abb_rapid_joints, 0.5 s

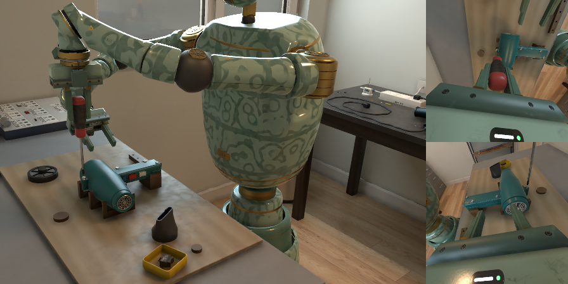R joints 77 61 -87 100 -50 57 -103, 473 -155 119, -2 91 -42, 100 2 1, 56. L joints 102 -11 -67 46 128 -138 9, 568 -51 252, 0 1 -100, -99 15 0, 29. Torso joints 277. Base. Camera 913 911 586, -57 -73 -37, -80 60 4
T_ROB_R: MoveAbsJ [76.9,60.9,-86.6,99.6,-50.0,56.8,-103.4], vmax, fine, tool0;
T_ROB_R: g_MoveTo 56.1;
T_ROB_L: MoveAbsJ [102.5,-10.8,-66.6,45.5,127.5,-138.2,8.6], vmax, fine, tool0;
T_ROB_L: g_MoveTo 28.8;
Set_torso [276.6];
Set_base [0.0,0.0,0.0];

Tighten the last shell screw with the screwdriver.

T_ROB_L: MoveAbsJ [107.6,-9.0,-79.2,46.2,133.8,-127.7,62.7], vmax, fine, tool0;
T_ROB_L: g_MoveTo 1.2;
Set_base [0.0,0.1,0.0];
